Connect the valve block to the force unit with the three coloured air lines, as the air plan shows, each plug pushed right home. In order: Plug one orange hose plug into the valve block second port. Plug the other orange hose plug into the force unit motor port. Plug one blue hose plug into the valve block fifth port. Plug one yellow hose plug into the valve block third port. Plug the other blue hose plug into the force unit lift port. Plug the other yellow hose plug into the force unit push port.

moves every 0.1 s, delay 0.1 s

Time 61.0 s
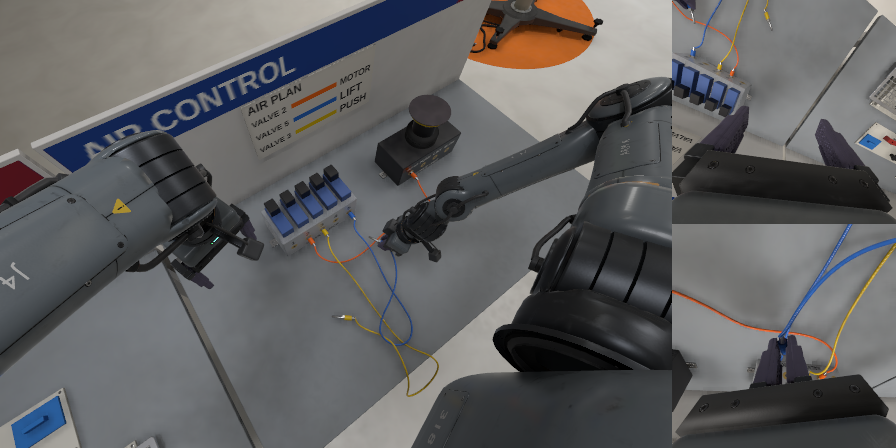C564 R537705331471594517451500413012e610584329 L454630291500600500440500420094e447524222

R545500544500509500500
R545500544500509500500
R546500543500509500500
R546500544501510500500
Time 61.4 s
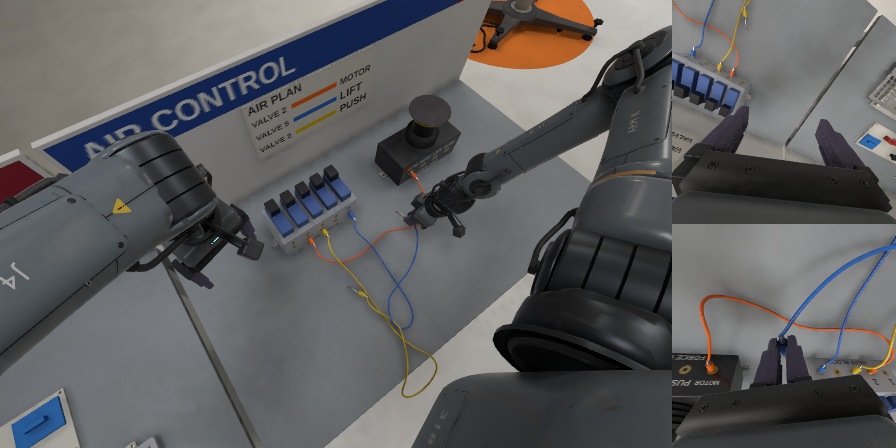C564 R557706351473594520440500420012e607570333 L454630291500600500440500420094e447524222

R546500544501510500500
R546500543500509500500
R545501542500509500500
R542504542500509500500
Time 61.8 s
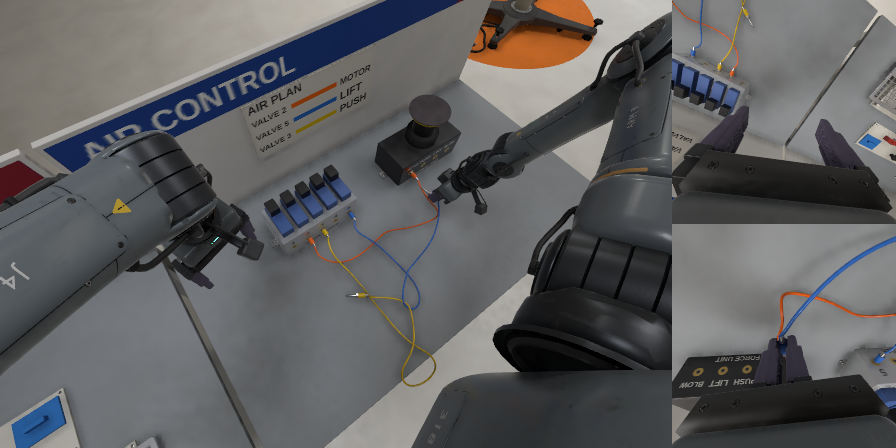C564 R578705370476594524429500430012e606568333 L454630291500600500440500420094e447524222

R538507540500508499500
R529511537501506499500
R520514534501505500500
R510515528501504500500
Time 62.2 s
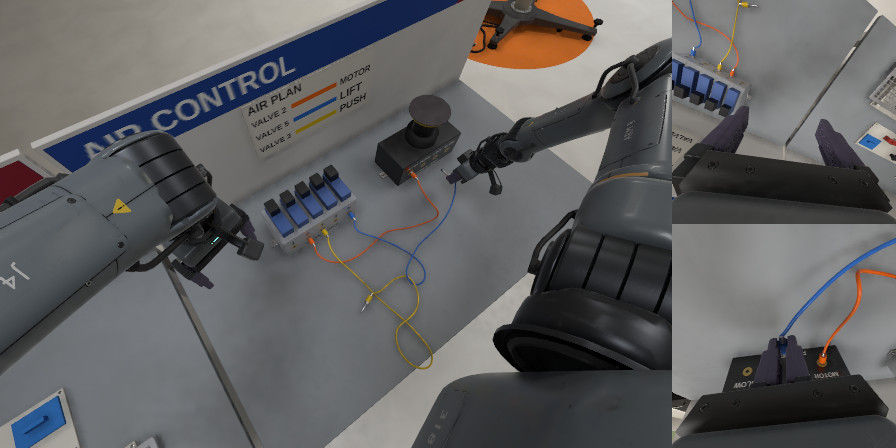C564 R594708388479594527421500439012e610577330 L454630291500600500440500420094e447524222

R501513523
R495509517500501499500
R492506512
R493503509
